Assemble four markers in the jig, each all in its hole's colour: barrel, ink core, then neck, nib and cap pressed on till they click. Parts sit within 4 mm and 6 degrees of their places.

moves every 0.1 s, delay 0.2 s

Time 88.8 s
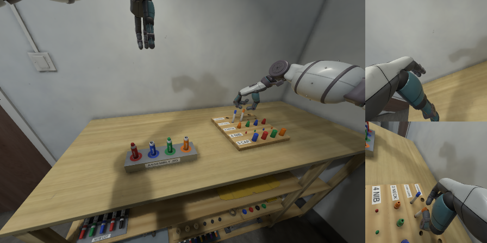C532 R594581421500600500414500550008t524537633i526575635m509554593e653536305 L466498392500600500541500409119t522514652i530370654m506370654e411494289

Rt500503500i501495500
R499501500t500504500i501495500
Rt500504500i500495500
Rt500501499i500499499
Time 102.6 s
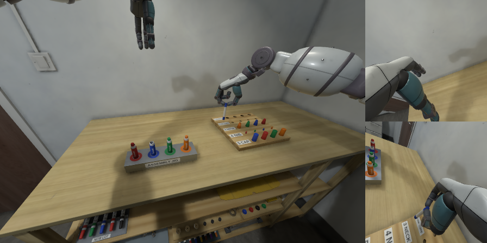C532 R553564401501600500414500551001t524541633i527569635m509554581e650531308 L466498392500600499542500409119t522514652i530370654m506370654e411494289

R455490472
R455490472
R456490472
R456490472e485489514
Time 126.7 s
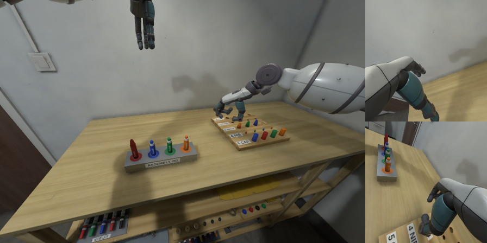C532 R563578390499600500414500550025t524527633i525590635m509554593e660539294 L466498392500600500541500409119t522514652i530370654m506370654e411495289

R549506523
R549506522
R550507522
R550508522
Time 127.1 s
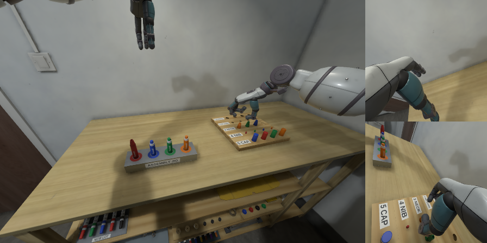C532 R585581400499600500414500550025t524527633i525590635m509554593e662541291 L466498392500600500541500409119t522514652i530370654m506370654e411495289

R547509521
R542510519
R529514513
R516516507
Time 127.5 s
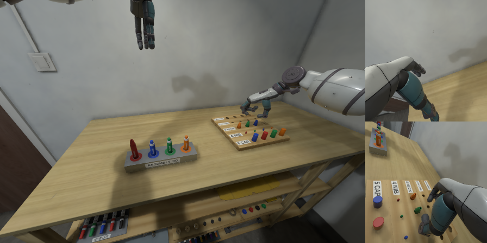C532 R608585410499600499414500550025t524527633i525590635m509554593e661541292 L466498392500600500541500409119t522514652i530370654m506370654e411495289

R506513503
R501507501
hold
R500501500
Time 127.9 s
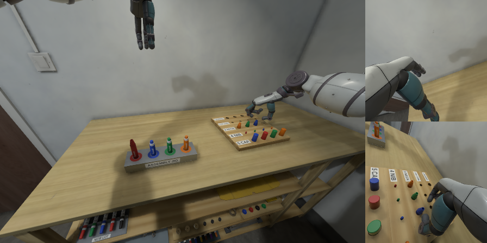C532 R613591412500600500414500550025t524527633i525590635m509554593e661541293 L466498392500600500541500409119t522514652i530370654m506370654e411494289

R500500500
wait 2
R499503499t500504500i501496500
R499506498t500505500i501495500
R499510497i501495500
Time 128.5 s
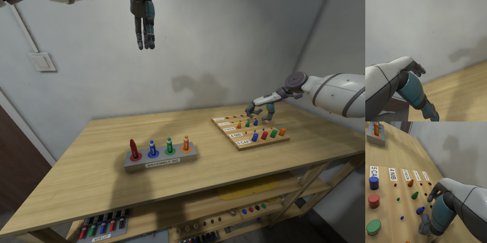C532 R612591411500600500414500550024t524527633i525589635m509554593e661541293 L466498392500600500541500409119t522514652i530370654m506370654e411494289

R498513497t500503500i500495500
R499515497i500495500
R499514498t500502500i501495500
R500511499t500502500i501495500
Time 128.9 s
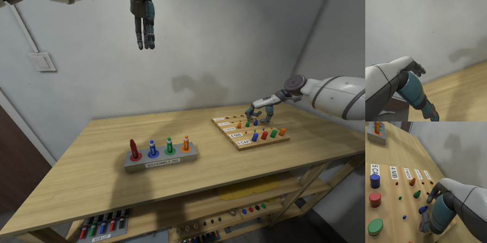C532 R612597410500600500414500550015t524532634i526582635m509554593e662542292 L466498392500600500541500409119t522514652i530370654m506370654e411494289

R500508499t500503500i501495500
R500505500t499504500i500495500
Ri500495500
Rt500504499i500495500
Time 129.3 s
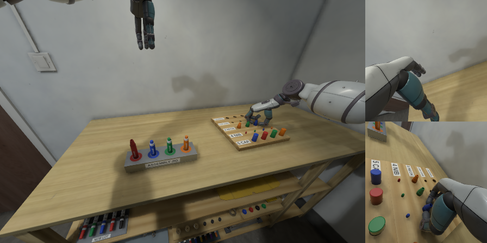C532 R612600410500600500414500550010t524535634i527576635m509554593e662543291 L466498392500600500541500409119t522514652i530370654m506370654e411494289

Rt501500499i500499500m500500499
Rt501502498i500498498m500500496
Rt501503498
Rt501505499i501496499m500500496
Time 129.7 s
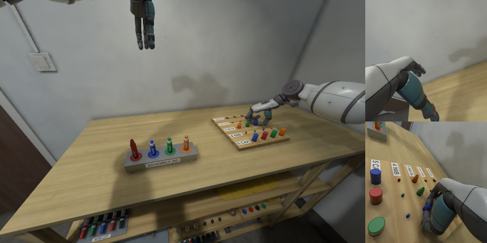C532 R612600410500600500414500550007t524536633i527574635m509554592e662543292 L466498392500600500541500409119t522514652i530370654m506370654e411494289

Rt500504499m500500496
Rm500500496
Rm500500496
Rm500500496
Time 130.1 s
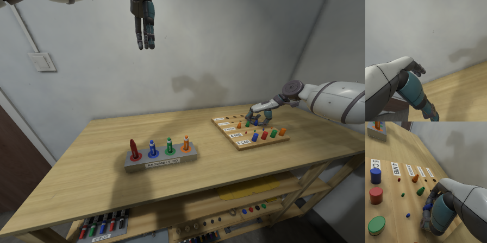C532 R612600410500600500414500550006t524537633i527573635m509554587e662543292 L466498392500600500541500409119t522514652i530370654m506370654e411494289

R500495500
R499488499i500496498m500500496
R493477497
R485468494
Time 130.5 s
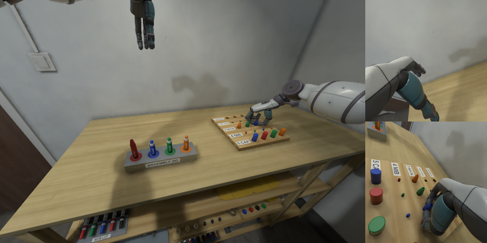C532 R612598410500600500414500550006t524537633i527573635m509555581e662542291 L466498392500600500541500409119t522514652i530370654m506370654e411494289

R472467489m500501499
R462474483
R455482480
R452487480
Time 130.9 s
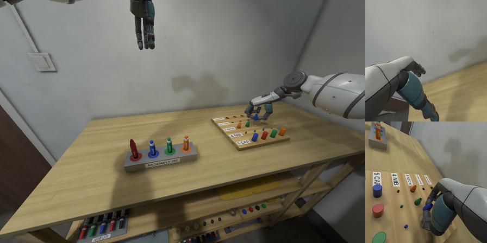C532 R603586406500600500414500551007t524537633i527573635m509555579e662542290 L466498392500600500541500409119t522514652i530370654m506370654e411494289

R451491479
R451493479
R451494479
R451494478
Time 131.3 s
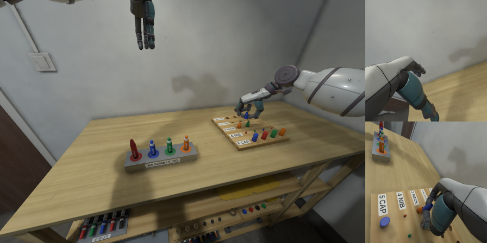C532 R582581397501600500414501551007t524537633i527573635m509555579e662541291 L466498392500600499541500409119t522514652i530370654m506370654e411494289

R451493478e495493509
R451493479e493493512 Le500502500
R452493479
R451493479
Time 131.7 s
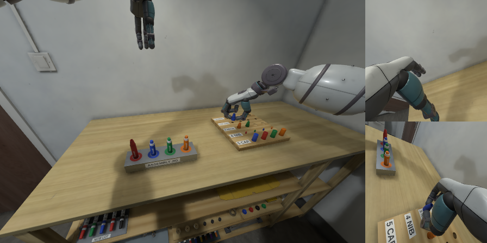C532 R558577387501600500414501551007t524537633i527573635m509555579e659537295 L466497392500600499541500409119t522514652i530370654m506370654e411494289

R451492479
R452493479e485486520
R452493479
R452495479
